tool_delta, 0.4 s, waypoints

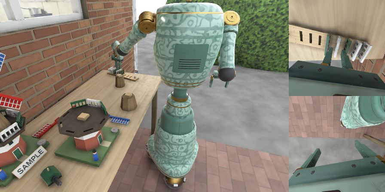R 579 594 1143, 0 100 -1, -100 0 4, 110. L -256 578 1509, 1 100 1, -85 1 53, 27. Base. Camera 1402, 0 51 86, 100 1 0

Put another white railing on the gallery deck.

R500500500 L500501531500500500500 B500500500
